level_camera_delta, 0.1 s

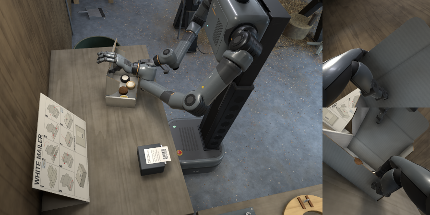R -29 1044 1037, -35 93 -2, -93 -36 -6, 0, tips 16 38 122, 24 51 124, 6 50 123, -13 49 122. L -193 857 915, -89 45 4, 45 89 -1, 89, tips 17 4 123, 29 -107 122, 6 -95 125, -17 -95 121. Base. Camera 1105, 8 79 61, 99 -10 0

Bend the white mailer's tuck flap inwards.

R501509500500500499500t504532484i498476487m500491495r500495498 L500507499499500514485t501492502i499513503m500502500r500501500
